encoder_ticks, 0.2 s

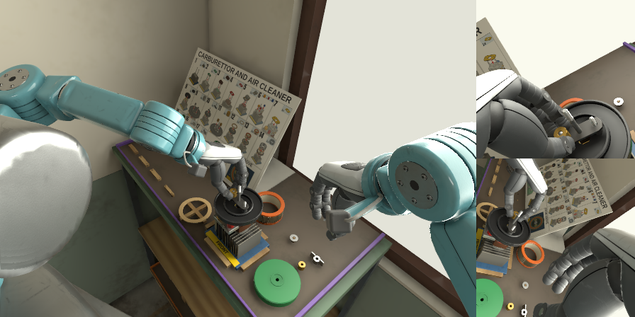R joints 142 80 -84 121 112 -88 15, 401 -304 265, 0 0 -100, 84 54 0, 23, tips 15 28 124, 23 65 125, 7 65 126. L joints 121 10 -89 103 71 -69 85, 484 -111 164, -4 -24 -97, -94 35 -4, 8, tips 17 -37 123, 23 -59 125, 6 -60 124. Torso joints 196. Base. Camera 82 -282 620, 71 28 -64, 40 -92 4
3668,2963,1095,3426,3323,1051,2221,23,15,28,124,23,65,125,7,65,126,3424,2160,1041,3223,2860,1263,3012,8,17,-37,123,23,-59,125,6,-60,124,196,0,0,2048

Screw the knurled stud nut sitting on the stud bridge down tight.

3667,2964,1094,3427,3322,1052,2220,23,15,28,124,23,65,125,7,65,126,3375,2206,1065,3160,3007,1397,2630,0,17,-55,116,22,-49,121,5,-53,121,197,0,0,2048
